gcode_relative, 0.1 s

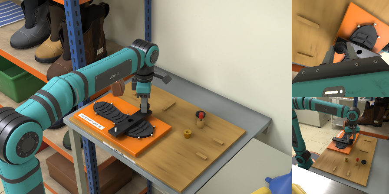R 584 151 83, 0 0 -100, -67 -74 0, 38. Camera -135 -809 981, 49 65 -58, 79 -61 -1

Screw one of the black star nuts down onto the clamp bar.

G91 G1 X0.0 Y0.0 Z0.0 A0.0 B0.0 C-11.9 S28.4
